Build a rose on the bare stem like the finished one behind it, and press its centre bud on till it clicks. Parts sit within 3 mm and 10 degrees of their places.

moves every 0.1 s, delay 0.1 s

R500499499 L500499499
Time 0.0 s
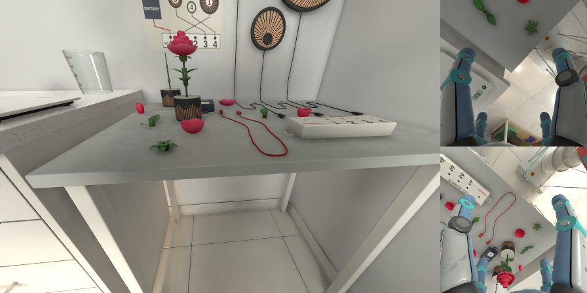C526 R525451310500600500400500497126t500427623i572500623m500572623r428500623e586413277 L444467311500600499600500502126t500573623i573500623m500427623r427500623e387426269 E499527

R500497499 L500497499
R500493498e502503507 L500493499e499501503
R500488498e503503511 L500488499e498499505
R500485499e502499511 L500484499e499494505
R500480499e501494509 L500480499e499489504
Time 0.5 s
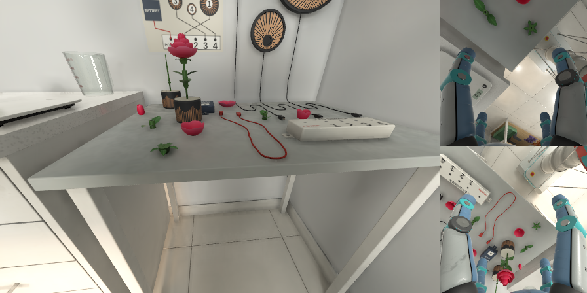C526 R525451310500600500400500497126t500427623i572500623m500572623r428500623e587416280 L444467311500600499600500502126t500573623i573500623m500427623r427500623e387428270 E499527

R500476498e500490508 L500476498e500486503
R500473499e498488507 L500473498e501484503
R500472499e497487506 L500472499e502484503
R500475499e498486504 L500475500e501484503
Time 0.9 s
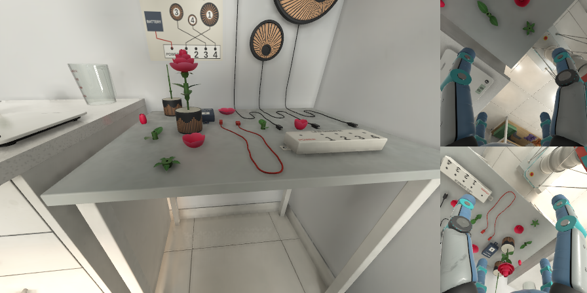C526 R525450310501600500400501497126t500427623i572500623m500572623r428500623e586421283 L444466310500600499600500502126t500573623i573500623m500427623r427500623e387432272 E499527

R500478499e499486504 L500478499e500484502
R500479499e499485503 L500478499e500483501
R500480499e499485503 L500480499e500483501
R500478499e499485503 L501479499e500483502
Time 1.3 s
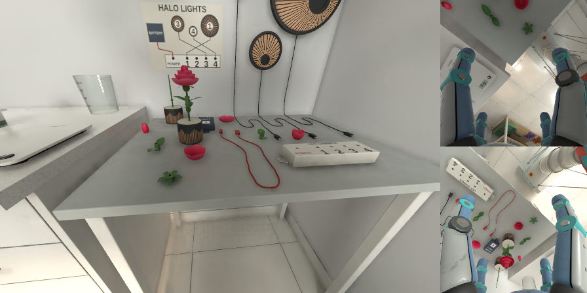C526 R525450310501600500400501497126t500427623i572500623m500572623r428500623e586424284 L444466311500600499600500502126t500573623i573500623m500427623r427500623e387434273 E499527

R500477499e499484503 L501477499e501482502
R500477499e498484503 L500476499e501482502
R500478499e499485503 L500478499e500483501
R500478499e499485503 L500478499e500483501
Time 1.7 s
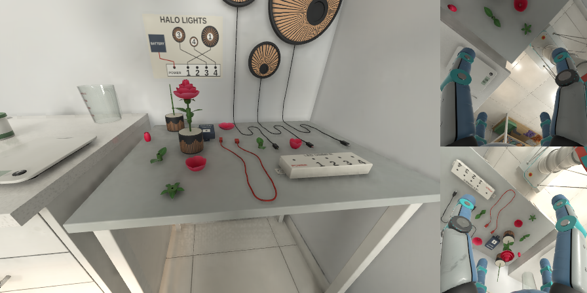C526 R525450310501600500400501497126t500427623i572500623m500572623r428500623e585426286 L444466311500600499600500502126t500573623i573500623m500427623r427500623e387435273 E499527

R500479499e499484503 L500479499e500484501
R500479499e499484503 L500479499e500484502
R500478499e499484503 L500478499e500483502
R500478499e499484503 L500478499e500482501
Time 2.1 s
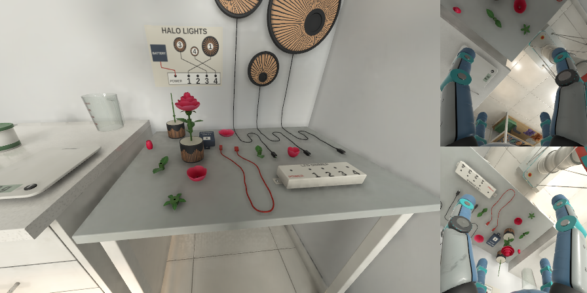C526 R525450311501600500400501497126t500427623i572500623m500572623r428500623e585429287 L445466311500600499600500502126t500573623i573500623m500427623r427500623e388437274 E499527

R500478498e498484503 L500478499e500482501
R500479498e499484502 L500479499e500484502
R500479499e499482501 L500479499e500484502
R500479499e499481501 L500479499e500484502
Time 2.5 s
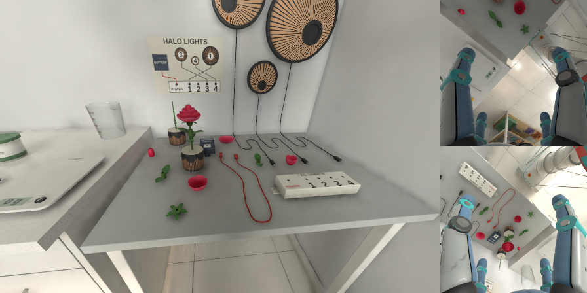C526 R525450311501600500400501497126t500427623i572500623m500572623r428500623e584431288 L444466311500600499600500502126t500573623i573500623m500427623r427500623e388439275 E499527

R500479499e500480500 L500478499e500484503
R500479499e501480500 L500479498e500485503
R500482499e502481501 L500482499e499486503
R500487499e502486501 L500487499e499490503
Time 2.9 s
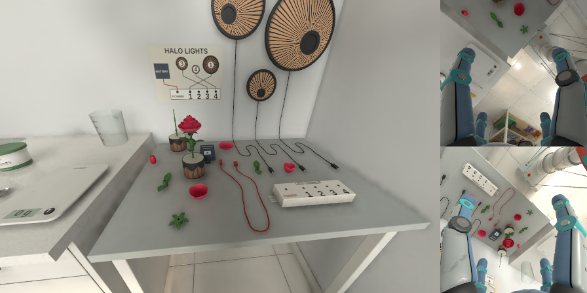C526 R525451311501600500400501497126t500427623i572500623m500572623r428500623e584430288 L444467311500600499600500502126t500573623i573500623m500427623r427500623e388440276 E499527

R500492499e501492500 L500492499e500495503
Le501501502
hold
hold
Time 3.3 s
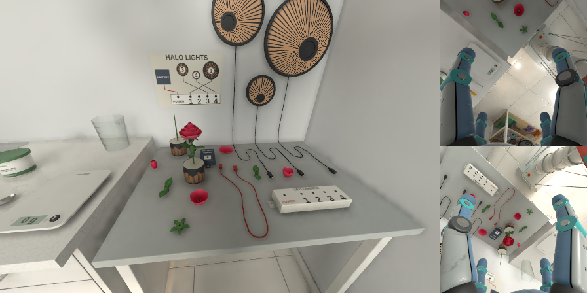C526 R524452311501600500400501497126t500427623i572500623m500572623r428500623e584432288 L444468311500600499600500502126t500573623i573500623m500427623r427500623e388443277 E499527

hold
hold
B500500501
R500498499 B501500505
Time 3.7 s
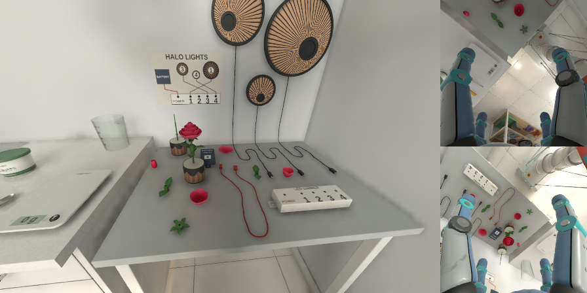C526 R524452311501600500400501497126t500427623i572500623m500572623r428500623e584432288 L444468311500600499600500502126t500573623i573500623m500427623r427500623e388443277 E499527

B502500514
B503500524
L499498497 B504501533
R499498498 B505502539
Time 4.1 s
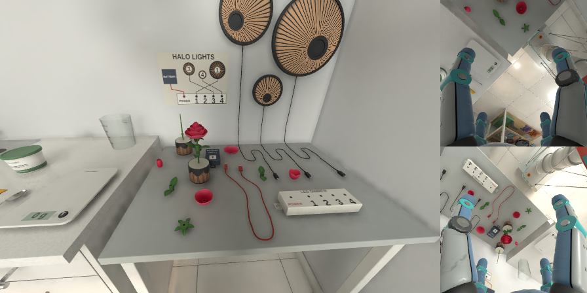C526 R524452311500600500400500497126t500427623i572500623m500572623r428500623e584432288 L444468311500600499600500502126t500573623i573500623m500427623r427500623e388443277 E499527

B506504545
R499499501 B507505551
B508506557
B509509559
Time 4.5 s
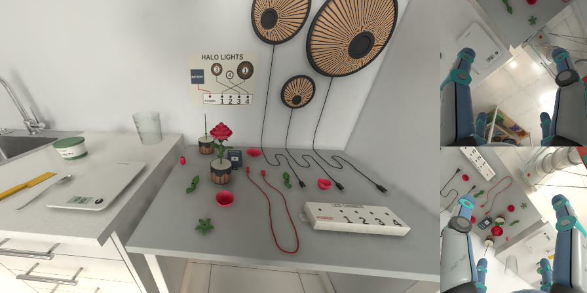C526 R524452311501600500400501497126t500427623i572500623m500572623r428500623e586432286 L444468311500600499600500502126t500573623i573500623m500427623r427500623e389443279 E499527

B509511561
L499499500 B510513563
B510516567
R499499500 B512519567
